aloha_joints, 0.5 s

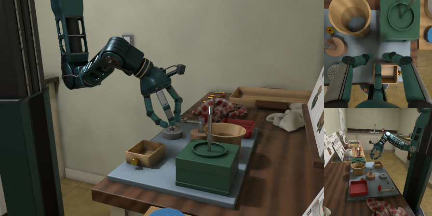R joints 47 -1 118 48 -87 97, 414 -205 132, 39 -21 -89, -75 -63 -18, 25, tips 0 -21 153, 18 10 152, -18 10 152. Torso joints 825. Base. Camera 411 -966 380, -3 96 -27, 100 2 -2
[0.816, -0.018, 2.061, 0.838, -1.511, 1.691, 0.17, 0.000, -0.021, 0.153, 0.018, 0.010, 0.152, -0.018, 0.010, 0.152, 0.825, 0.000, 0.000, 0.000]

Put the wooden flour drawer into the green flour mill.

[0.959, -0.172, 2.122, 0.899, -1.283, 1.817, 0.18, 0.000, -0.022, 0.153, 0.019, 0.011, 0.153, -0.019, 0.011, 0.153, 0.825, 0.000, 0.000, -0.001]
